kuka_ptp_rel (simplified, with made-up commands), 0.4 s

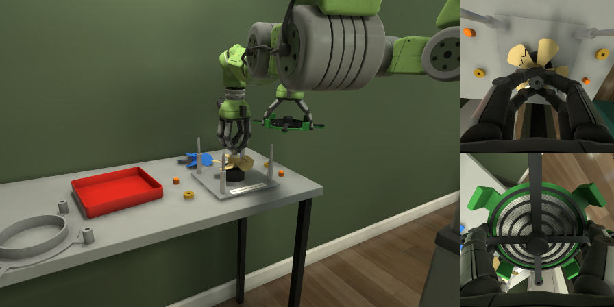R joints 3 -2 78 24 137 124 -87, 556 -225 969, 0 0 -100, -76 -65 0, 126, tips 18 -81 142, 18 81 142, -18 82 142, -18 -81 141. L joints -21 1 76 14 37 -112 148, 532 22 932, 0 0 -100, 0 -100 0, 0, tips 20 4 145, 18 -6 145, -18 -6 146, -18 6 146. Torso joints 793. Base. Camera -170 515 1205, 78 -53 -32, -56 -83 2

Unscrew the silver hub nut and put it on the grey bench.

L: PTP_REL {A1 -0.05, A2 -0.07, A3 0.48, A4 -0.17, A5 0.19, A6 -0.37, A7 0.57}
L: SET_thumb({thumb_x -0.3, thumb_y 1.0, thumb_z 1.1})
L: SET_index({index_x 0.0, index_y -2.6, index_z 2.2})
L: SET_middle({middle_x 0.0, middle_y -3.5, middle_z 2.9})
L: SET_ring({ring_x 0.0, ring_y 2.7, ring_z 3.0})
